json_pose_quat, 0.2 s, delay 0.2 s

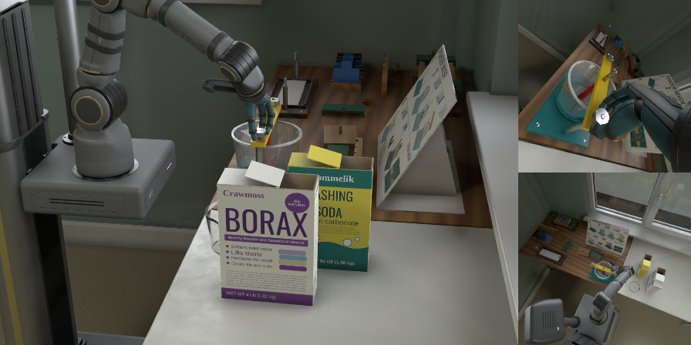R 419 -2 177, 0 -1 -100, 31 95 -1, 30, tips 12 18 105, 18 60 105, 4 61 105. Base. Camera 682 -1574 821, -15 89 -42, 99 16 -1
{"arm": {"position": [0.419, -0.002, 0.177], "rotation": [0.003, 0.155, 0.988, -0.005], "gripper": 0.030, "thumb": [0.012, 0.018, 0.105], "index": [0.018, 0.060, 0.105], "middle": [0.004, 0.061, 0.105]}, "base": [0.000, 0.000, 0.000]}

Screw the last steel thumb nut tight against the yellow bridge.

{"arm": {"position": [0.418, -0.004, 0.176], "rotation": [0.003, -0.374, 0.928, 0.001]}}
